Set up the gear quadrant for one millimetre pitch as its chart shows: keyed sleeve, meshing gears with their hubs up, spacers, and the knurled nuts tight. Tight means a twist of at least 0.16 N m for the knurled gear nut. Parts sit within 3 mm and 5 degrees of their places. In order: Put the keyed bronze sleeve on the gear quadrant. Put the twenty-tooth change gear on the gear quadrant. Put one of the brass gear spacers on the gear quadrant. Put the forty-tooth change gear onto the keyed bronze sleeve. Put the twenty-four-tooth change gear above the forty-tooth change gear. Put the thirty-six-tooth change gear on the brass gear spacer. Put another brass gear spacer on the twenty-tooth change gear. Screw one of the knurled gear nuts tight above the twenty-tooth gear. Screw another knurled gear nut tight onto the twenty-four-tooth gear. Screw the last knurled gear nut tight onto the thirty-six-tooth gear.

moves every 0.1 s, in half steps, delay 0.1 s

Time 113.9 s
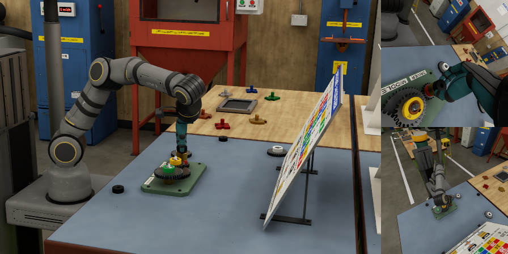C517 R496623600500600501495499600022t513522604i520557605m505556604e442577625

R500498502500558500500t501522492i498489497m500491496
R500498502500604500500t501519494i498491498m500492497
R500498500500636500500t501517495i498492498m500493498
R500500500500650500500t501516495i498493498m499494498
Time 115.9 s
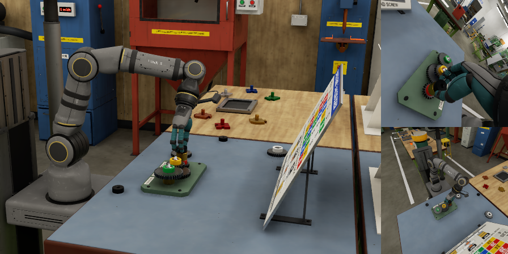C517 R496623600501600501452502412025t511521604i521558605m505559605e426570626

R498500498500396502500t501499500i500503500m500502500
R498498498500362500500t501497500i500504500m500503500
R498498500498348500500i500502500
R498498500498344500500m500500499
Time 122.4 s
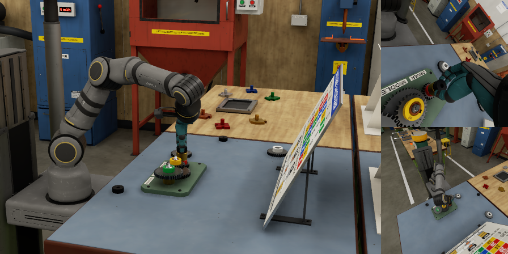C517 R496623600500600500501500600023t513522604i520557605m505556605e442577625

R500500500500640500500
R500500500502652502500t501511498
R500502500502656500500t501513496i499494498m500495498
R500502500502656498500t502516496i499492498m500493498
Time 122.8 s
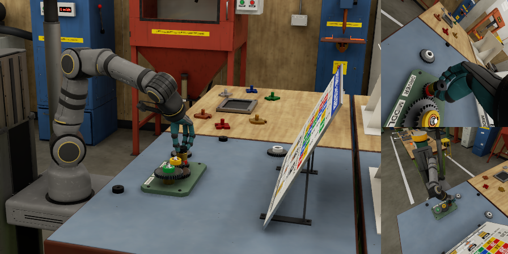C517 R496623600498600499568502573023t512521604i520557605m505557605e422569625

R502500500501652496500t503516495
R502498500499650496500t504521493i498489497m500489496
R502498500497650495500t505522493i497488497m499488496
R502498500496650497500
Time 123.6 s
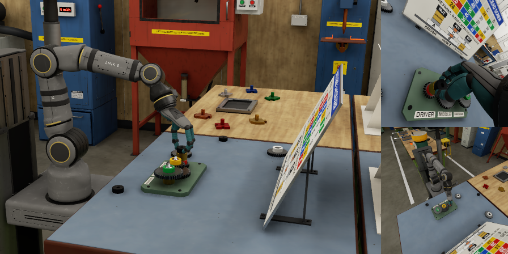C517 R496623600499600502565502424022t512523604i520558605m504558605e399569631

R503500496496660501500t502513496
R503500496496660501500t501509498i499494499m500495499
R503500496496660501500t500503500i500499500m500499500
R500500498497630504500t500501500i500501500m500501500
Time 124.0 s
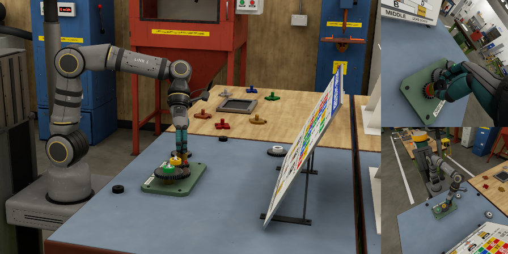C517 R496623600501600502484502401023t512522604i520557605m505557605e417569629

R500500498497544504500t501500500i500502500m500502500
R498500498499454504500t501499500i500502500m500502500
R498500498500388502500t501498500i500503500m500502500
R498500498500358500500t501497500i500503500m500503500
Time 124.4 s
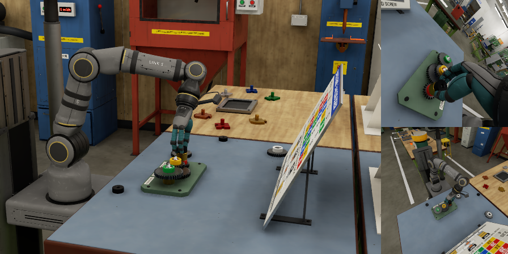C517 R497623600500600501465501406028t512520605i520560606m505560606e427570626

R498500500498346500500t501497499
R498498500498344500500m500500499
R498498500498342500500
R498496498498344498500m500499500e415510486
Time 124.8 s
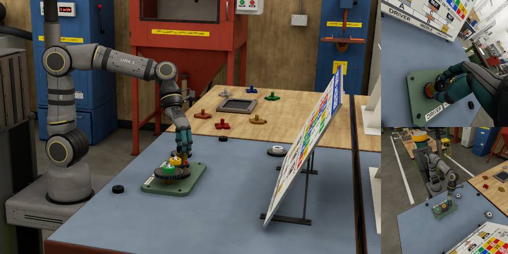C517 R496624600499600501545502411033t513517604i520562606m505562605e407568632

R501496496499348496500t500500501i500499500
R501496494501352494500
R503498494501352496500
R503498494501350496500
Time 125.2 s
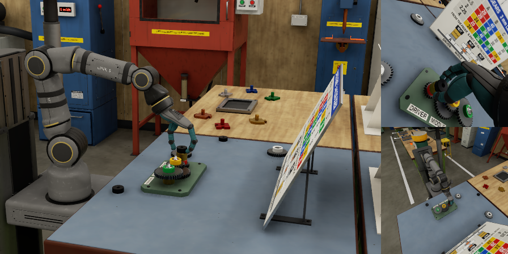C517 R496623601498600501596502474033t513517605i520562606m505562605e396570628

R505500497503348496500
R505498497503344496500
R504494499503342494500
R506492501501340492500t500503500i500497500m500497500
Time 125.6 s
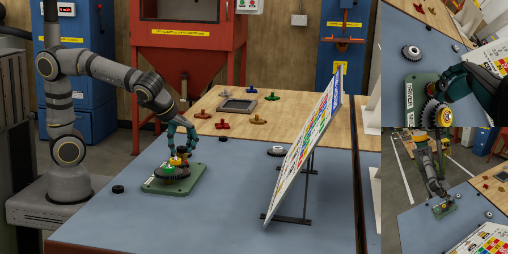C517 R496624600497600500585503553032t513517605i520562606m505562605e406569622

R506492501503340494500t500506500i500494500
R504496501505350497500t500510498i499494499m500495499
R502502500506426501500t502523493i498488497m500489496
R500502500504522501500t502527490i498487496m500487495
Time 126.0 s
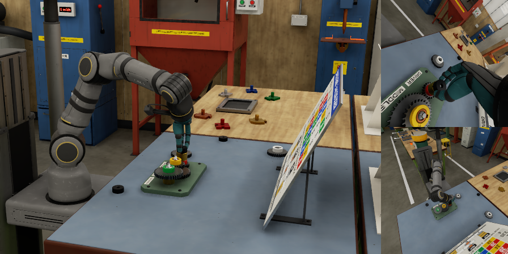C517 R496623600501600498517502598025t514521605i520558606m505558605e434573627

R500500502502598500500t501524491m500489496
R500500502502636500500t501525491i498486496m499489496
R500502500504652501500t501521493i499489497m499490497
R500504500504656501500t502521493
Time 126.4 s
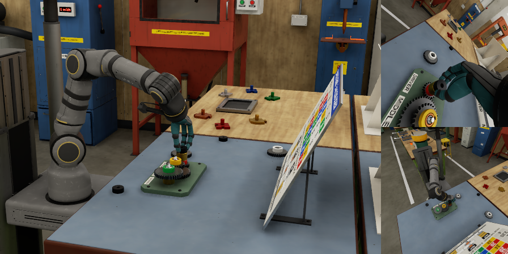C517 R496623600499600499560501580022t512523604i520557605m505557605e426570626

R502502500502656498500t503518494i499491497m500492497
R502500500499652496500t504514496i498493498m500493498
R502498500497650495500t504512497
R504500501496650497500
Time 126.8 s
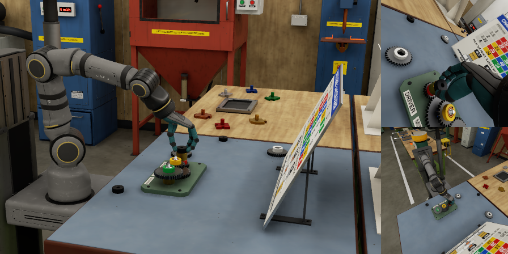C517 R496623600498600501600502508022t512523604i521558605m505558605e400569621

R504500501498652498500t503514496i498491498
R504502499496654499500t503515496m501492497
R502502498496658499500t503516495i499490498m501491497
R503500496496660499500
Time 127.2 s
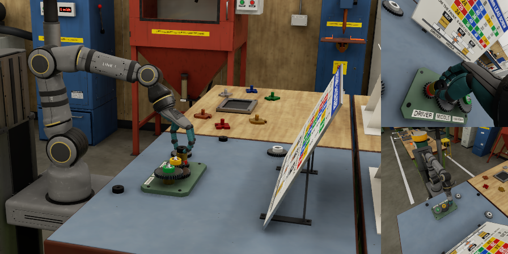C517 R496623600498600502573503432023t512523604i520558605m505558605e398569631

R503500496496660499500m500491497
R503500496496660499500t503514496i498491498
R503500496496660501500t501507498i499496499m500496499
R500500498495658503500t500501500i500501500m500501500
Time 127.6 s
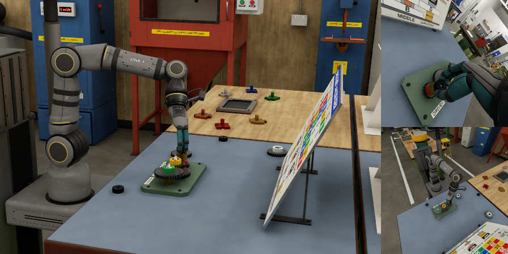C517 R496623600501600502496502400023t512523604i521557605m505558605e414568630

R500502498497592504500t500499500i500502500
R500502498497498504500t501499500i500502500m500502500
R498500498500414502500t501499500i500503500m500502500
R498500498500368500500t501498500i500503500m500503500
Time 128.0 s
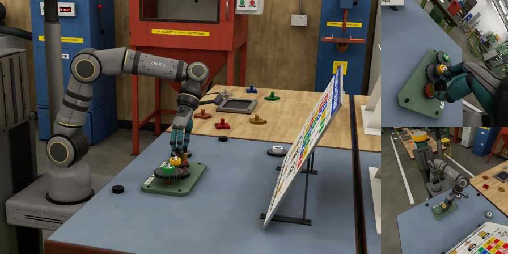C517 R497624600500600501457501410027t512520604i521559605m505560605e428571626

R498498498500350500500t500498500m500503500
R498498500498346500500t500498500m500501500
R498498500498342498500
R498498498498342498500m500499500
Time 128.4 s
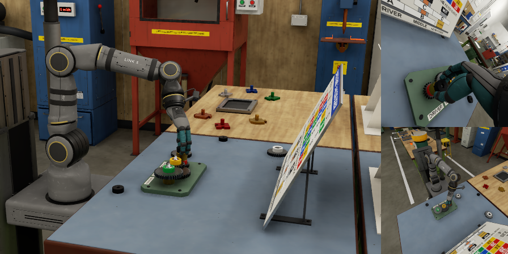C517 R496624600499600502535502407032t512518604i521562605m505563605e410568631

R501496496499346496500t500499500e428508472
R501496496499350496500i499500500
R503498494501354496500t501499500
R503498494501352496500
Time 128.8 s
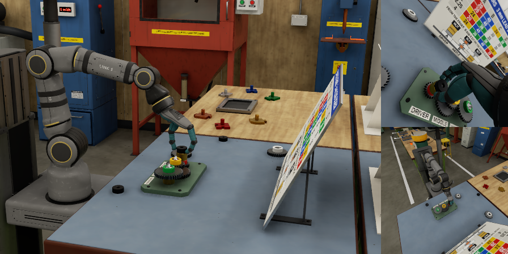C517 R496624601498600501594502465032t512518604i520562605m505562605e397569630

R503500494503350496500
R503498496503346494500
R504496499503344494500
R506492499503342494500
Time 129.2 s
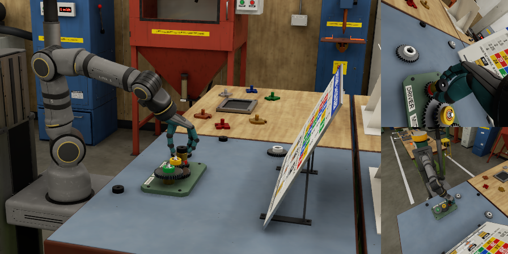C517 R495624600497600500590503544033t513517604i520562605m505562605e403569621

R506492501501340494500t500505500i500495500
R506494501503340494500
R504500501504362499500i500495500
R502502500506408501500t500505499i500497499m500496499
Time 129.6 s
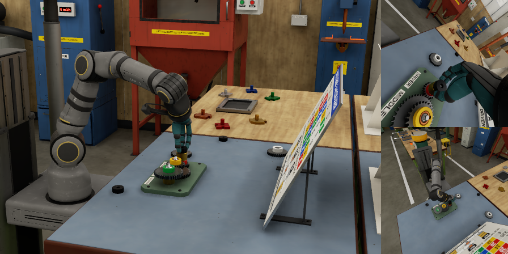C517 R496623600501600498525502597028t513520604i520559606m505562605e432572627

Rt501521493i499490497m499488496
Rt503535484i498482494m499482493
Ri498482494
Rt504535483i498481493
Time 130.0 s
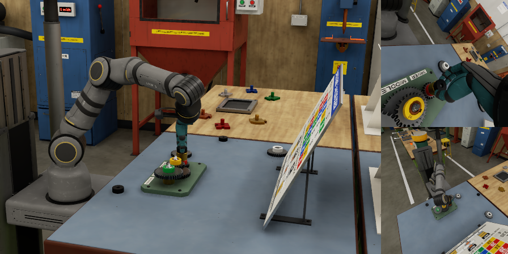C517 R496624600500600500496500600022t513523604i520557605m505556604e442577626

Rt504532485i497483494m500488495
R500500502500520500500t503526489i497486495m500490496
R500500502500566500500t502522492i498489497m500493498
R500500502500612502500t502519494i499490497m500494498
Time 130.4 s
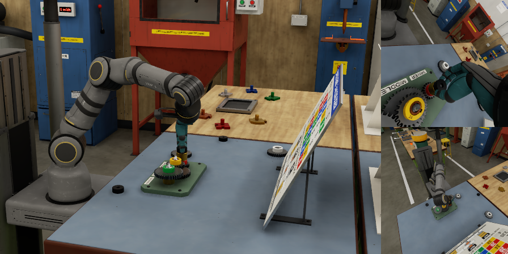C517 R496624600500600500500500600022t513523604i519557605m505556604e442577626

R498500500500642502500t502517495i499491498m500496499
R498502500502654502500t502514496i499493498m501497499
R500502500504658501500t503515496
R500502500504658499500m500496499
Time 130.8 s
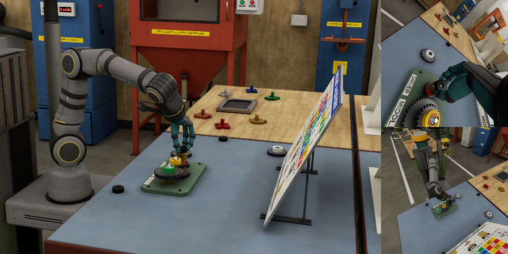C517 R496624600498600498568502574023t511522604i520558605m505558604e422569626

R502500500501654496500t505517495i498490498m500493498
R502498502497652495500t506523491i498486496m499489496
R504498503497652495500t506525490i498484495m499487495
R504498503497652495500
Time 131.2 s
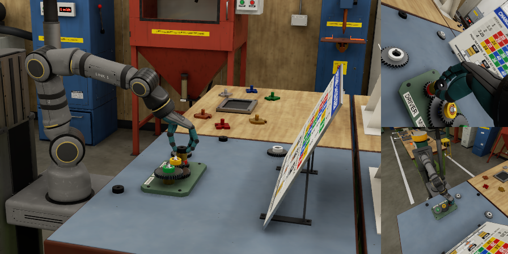C517 R496624600497600501600503498022t512524603i520559605m505558604e399569622

R504500501497654495500
R504500501496656497500t505524491m500489496
R504500499496658497500t504522492i497486496m501490496
R505498497494660497500t504520493i497487497m501491497
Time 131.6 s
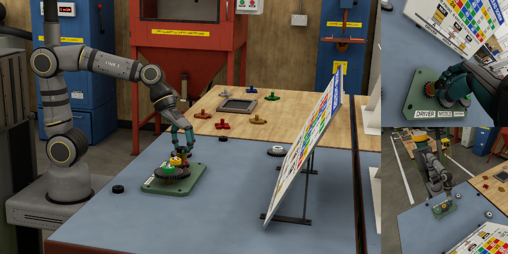C517 R496624600498600502566503425022t513524604i521558605m504558604e399569631

R505498497494660499500t503519494
R503498496494662499500t502513496i498492498m500494498
R503500496496660499500t501504499i500498499m499499499
R502500498496632501500t501500500i501501500m499501500
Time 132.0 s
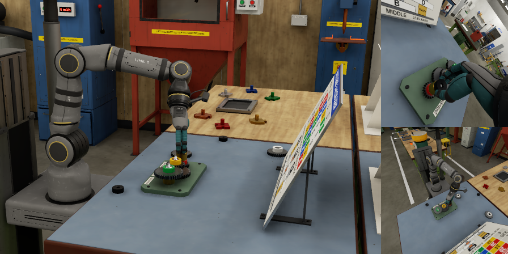C517 R496624600500600502484502401023t512522604i520558605m505557604e417568629

R500500498498544502500t501500500i501502500m500502500
R500500498498454502500t501499500i501502500m500502500
R498500498500388500500t501499500i500503500m500503500
R498498498498358500500
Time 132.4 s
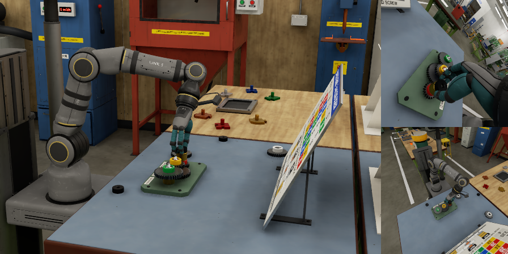C517 R496624600500600501465501406027t513520604i521560605m505560604e427570626

R498498500498348500500t500499499i500501500m500501500
R498498500498344498500i500499500m500498500
R500498500500342498500i500499500m500498500
R500498498501342496500t500498500m500499500
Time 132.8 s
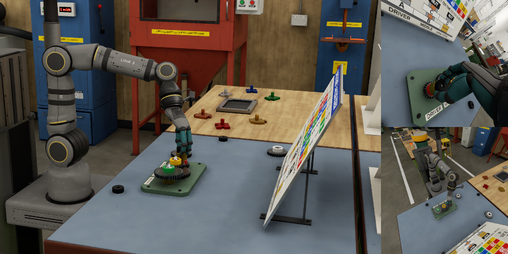C517 R496624600498600501545502411029t513519603i521561605m505561604e407568632

R501496496499348494500t500498501i499500500m501501501e440510460
R503496494499352494500
R503496494499354494500
R503498494501352496500
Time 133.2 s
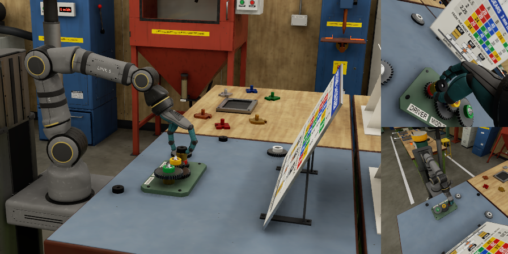C517 R496624600498600501597502474032t513517604i520561605m505562605e396569628

R503500496503348496500
R504498499503344496500i500501500
R504494499503342494500
R506492501501342492500t500502500i500498500
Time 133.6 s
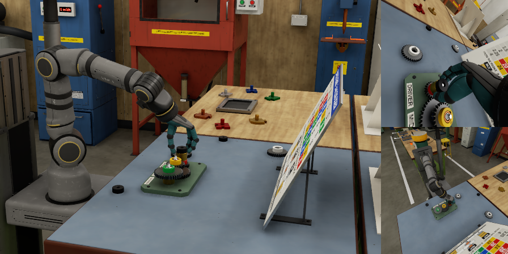C517 R496625600497600500584503553032t513517604i520561605m505561605e406569621

R506492501501340494500t500505500i500496500
R504498501503344496500i500496500
R502502500506384501500t500504500i500496500
R500504500506432503500t500508498i499496499m500495498
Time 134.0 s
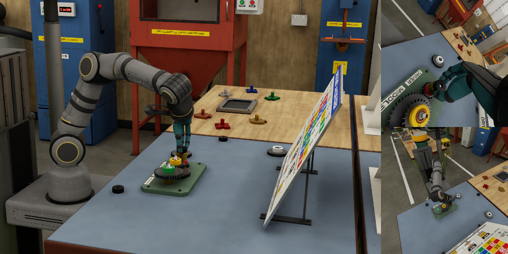C517 R496623600501600498515502599028t513520604i520559605m506561605e435573627

R500502500504470503500t502525492i499489497m499487496
Rt504534484i498484494m499483493
Rt504536483i498482494m499485494
Rt504534483
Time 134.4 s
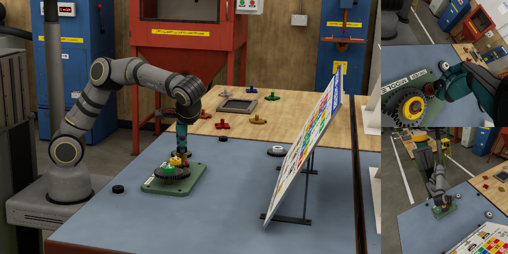C517 R497624600500600500495500600022t513523604i520557605m505556604e443577626

R498500502502504500500t504534483i498482494
R498500502500528502500t505536481i498481493m500485493
R498500502500560502500
R498500502500590502500t505536481i497481493
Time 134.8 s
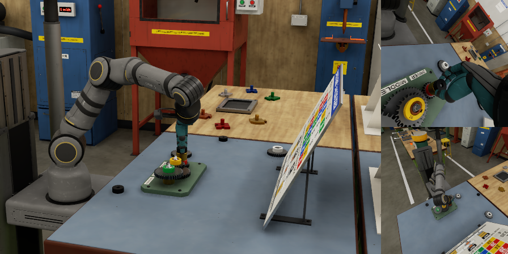C517 R497624600500600500502500600021t512523604i521557605m505557604e442577626

R498500502500610500500t506535482
R500500502502622500500t506534483i497483494m499486494
R498502502502626500500t506533484
R500502502504624501500
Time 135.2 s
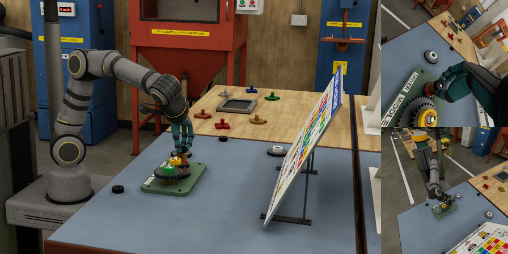C517 R496624600500600499557501582021t511523604i521557605m505557604e427571626

R502500502502618498500t507531485i497484494
R502500502500608498500
R504498503500598498500
R504498503500590498500
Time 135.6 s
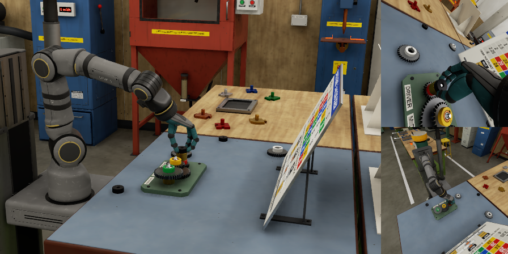C517 R496624600499600500594501533020t507524603i521557604m504557604e404569620

R504498501500586498500t512531486
R504498499498584498500t514531485
R502498498498582498500
R502498498498570498500t517531485i496484495
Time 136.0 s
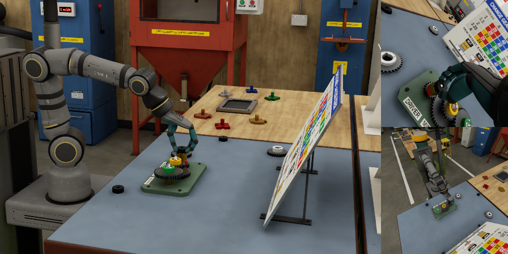C517 R496624600499600501599501487020t504525603i521556604m504557604e396570624

R502500498500490500500
hold
hold
hold
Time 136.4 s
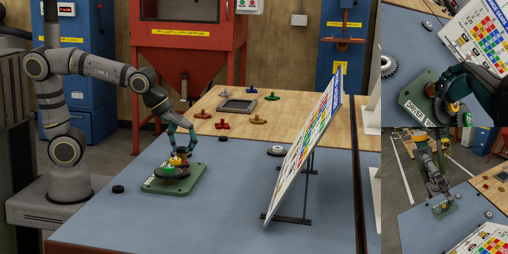C517 R496624600499600501599501483021t509524603i521557605m504557604e396570625

Rt513532484i497483494
Rt510525490i497487496m501489496
R502500498t503509498i499495499m500496499
Rt499500500i500501500m500501500
Rt499499500i500501500
Rt500499500i500502500m500502500
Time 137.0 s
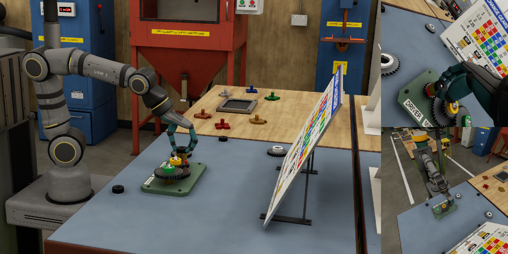C517 R496624600499600501599501486023t510522604i521557605m504557604e396570625

Rt500499500i500502500m500502500
Rt501494499i500506500m500506500
Rt502491500i499508500m501507501
Rt503493500i499505500
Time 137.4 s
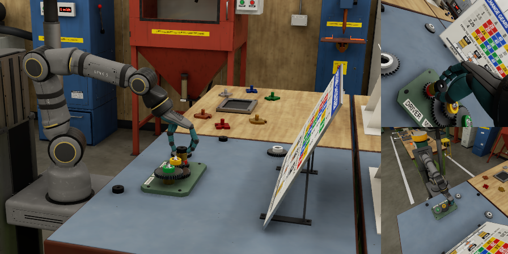C517 R496624600499600501599501486032t510518604i521562605m504562604e396570625

Rt502497501i499501500m501501501
Rm501500500
R500498498
R500494500t501498500i500503500m500503500
R503474505500498500500
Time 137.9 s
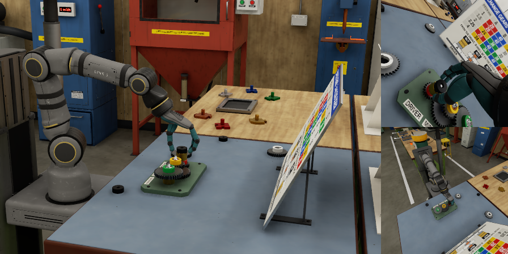C517 R496624600499600501599501486039t512513605i520565605m505565605e396570625

R508456514498496498500m500502500
R526450546498490498500
R544458581500482500500
R562478613500472500500
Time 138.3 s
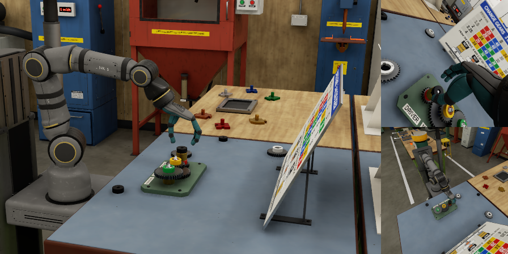C517 R498618604500600500599500489044t513511604i520568605m505567605e396570625

R573496634500466500500
R577508644500462500500
R578514651502458500500
R578518651502456498500
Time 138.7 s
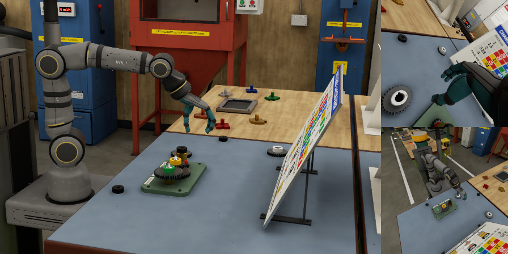C517 R509616625499600499600501507044t513511604i520568605m505567605e404568626

R578520651502458498500
R577522646500460498500
R574524640500464498500
R563530620502472498500
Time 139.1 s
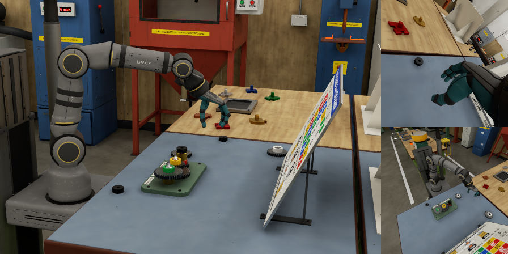C517 R522620649499600499595501530044t513511604i520568605m505567605e418569630

R551536597502478498500
R535538563
R521536539
R511528518
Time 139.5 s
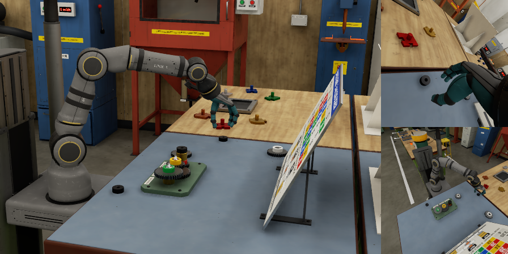C517 R529625664500600500591501541044t513511604i520568605m505567605e430571634

R505520507
R502512500
hold
hold
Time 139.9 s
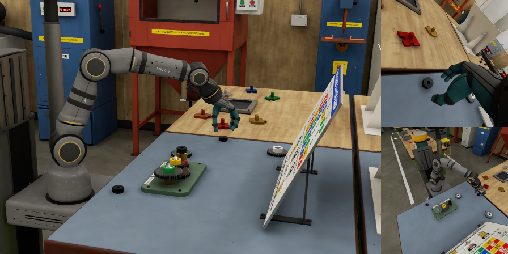C517 R530628665500600500591500541044t513511604i520568605m505567605e432572635

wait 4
R498498498
hold
hold
hold
R500508512
R501520527t500503500i500497500m500497500
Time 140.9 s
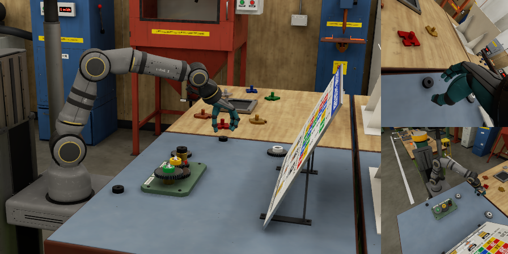C517 R530629665500600500591500541044t513511604i520568605m505567605e431572635

R500534533t500504500i500498500m500498500
R501544527t500509499i500496500m500496499
R499544516t500501500i500499500m500499500
R499536506t500506500i500497500m500496500
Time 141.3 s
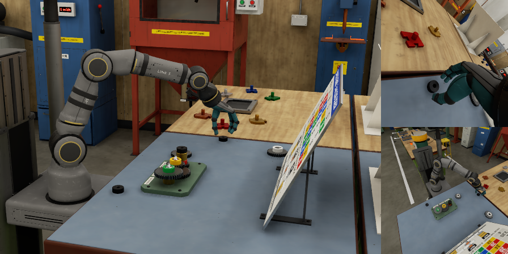C517 R530633670500600500591500541038t513515604i520565605m505565605e433573637

R500522500t500497500i501500500m500500501
R500512498t500498500
Ri500501500m500502500
Rt500502500i500497500m500497499
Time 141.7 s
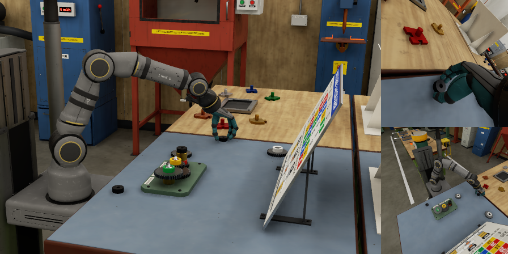C517 R530638671500600500591500541036t513516604i520564605m505563606e434573637

Rt500509500i500491500m500494499
Rt500510500i500489500m500491500
Rt500504500i500495500m500496500
Rt500498500i499501500m500496500
